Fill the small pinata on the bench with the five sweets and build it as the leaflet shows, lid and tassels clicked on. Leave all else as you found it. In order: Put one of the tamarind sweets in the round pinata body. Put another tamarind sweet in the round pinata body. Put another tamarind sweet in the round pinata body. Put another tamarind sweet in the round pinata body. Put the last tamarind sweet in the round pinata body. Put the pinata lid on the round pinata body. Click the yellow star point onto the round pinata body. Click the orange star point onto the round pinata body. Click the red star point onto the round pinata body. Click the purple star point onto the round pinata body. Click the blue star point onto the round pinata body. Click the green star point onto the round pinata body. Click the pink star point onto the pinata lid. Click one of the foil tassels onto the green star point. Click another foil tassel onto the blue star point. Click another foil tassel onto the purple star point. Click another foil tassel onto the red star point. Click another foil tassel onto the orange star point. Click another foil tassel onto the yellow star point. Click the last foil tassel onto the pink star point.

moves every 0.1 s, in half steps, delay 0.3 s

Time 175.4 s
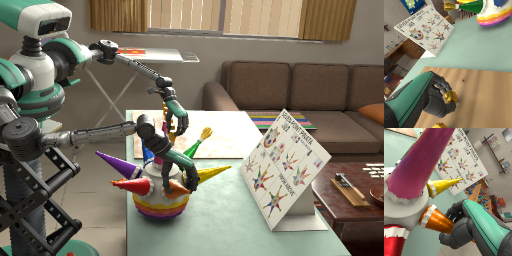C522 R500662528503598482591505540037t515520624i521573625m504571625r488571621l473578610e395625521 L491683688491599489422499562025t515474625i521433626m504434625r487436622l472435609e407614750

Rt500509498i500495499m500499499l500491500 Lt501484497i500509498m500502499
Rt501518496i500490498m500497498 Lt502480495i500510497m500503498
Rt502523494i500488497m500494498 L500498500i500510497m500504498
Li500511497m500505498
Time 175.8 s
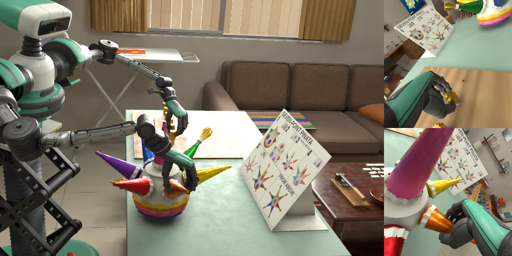C522 R500662528503598482591505540036t515519625i521572626m504568626r488566621l473574610e395625521 L491683688491599489422500562024t515474625i521434626m504436626r487442622l472439609e407614750

Ri499487497m500493498r500499500l500498500
Li499512497
Lt502482495
Ri500487497r500499500
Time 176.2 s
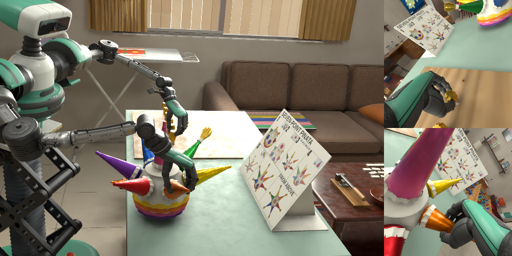C522 R500662528503598482591505540031t515523624i521571625m504568625r488565621l473567610e395625521 L491683688491599489422499562021t515471624i522433626m504436625r487441621l472439609e407614750

Li499513496
R499500498499502498500 L499496498t502481494m501506498
R493500496499508498500 L499488498i499514496
R484498494500516500500e479494485 L501474498
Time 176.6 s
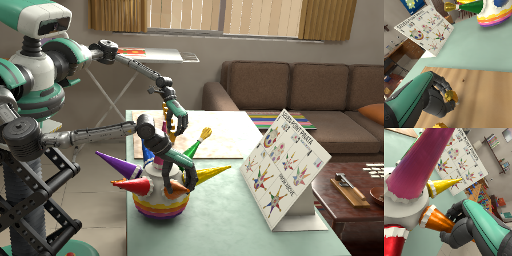C522 R500662528503598482591505540031t515523624i521571625m504568625r488565622l473565610e395625521 L491683688491599489422499562021t515471625i521433626m504436625r487441621l472439609e407614750

R470498490500526500500t502520495r500497499 L512450482494496508500t502480494
R462498490500534500500 L523430463488490516500
R458502491500538500500 L539430439480484524500t502479493e557502472
R459500495500538500500 L553436421473478530500
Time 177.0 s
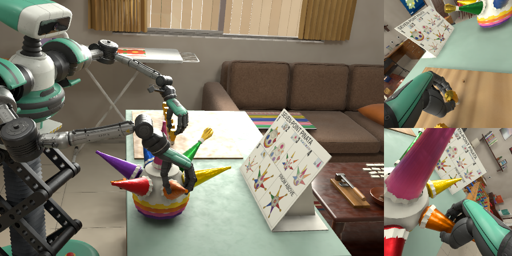C522 R498662527502598481594504533031t515523624i521571625m504568625r488565622l473565610e391624518 L491680687490599489421499562021t515471625i521434626m504436625r487441621l472439609e408614750

R460500497501538502500 L561442412468474536500i500515495
R458500499502538501500 L558450411466472541500
R457500502500538500500 L558452409464472543500
R458500505500538500500 L557452407464470541500
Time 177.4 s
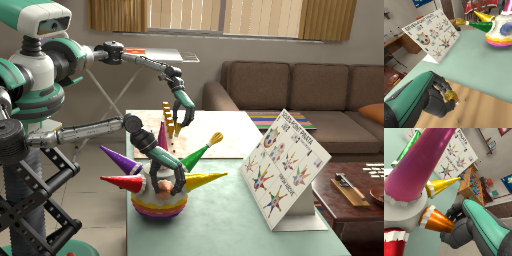C522 R489661525497598480600504507032t514523624i521571625m504568625r488564621l473565610e384624513 L500665673475592471415493552021t515471624i521433626m504436625r487441621l472439609e422615742

R459500509501538502500 L555454406464470541500
R460500511501538502500 L555458406464470541500
R461500515501538502500 L552462404465472539500
R463500517500536500500t504521495 L548464404468474536500e542502426
